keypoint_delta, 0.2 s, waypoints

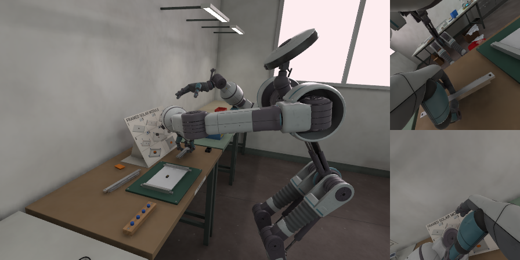R -44 220 1415, -49 43 -76, -81 9 58, 119, tips 21 -14 152, 30 130 154, 6 130 155. L -37 563 1304, 2 100 8, -96 -1 29, 5, tips 24 -39 133, 27 -75 135, 9 -54 83. Camera 1385, 1 30 95, 100 -4 0

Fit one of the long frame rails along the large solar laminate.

R500500500 L504484484497499505487500512t501492497i501507497m500500496
